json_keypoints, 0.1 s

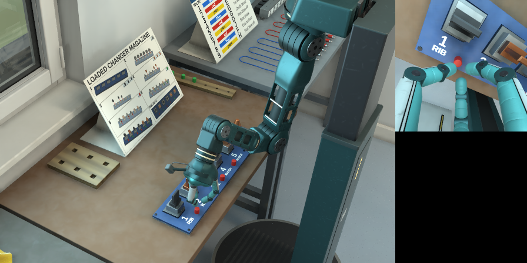R 199 332 67, 3 0 -100, 2 -100 0, 17, tips 0 -17 151, 14 8 151, -15 9 151. Base. Camera -347 1344 1264, 38 -68 -63, -85 -52 5
{"arm": {"points": [195.1, 331.9, 187.4, 198.2, 351.0, 67.5, 199.1, 313.8, 67.4], "thumb": [0.0, -17.0, 151.2], "index": [14.4, 8.3, 151.0], "middle": [-14.9, 8.6, 151.4]}, "base": [0.0, 0.0, 0.000]}

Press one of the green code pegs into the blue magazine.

{"arm": {"points": [205.0, 302.6, 228.2, 211.7, 322.0, 107.8, 208.8, 276.7, 108.9], "thumb": [0.0, -20.8, 152.2], "index": [18.4, 10.3, 152.0], "middle": [-18.1, 10.2, 152.4]}}
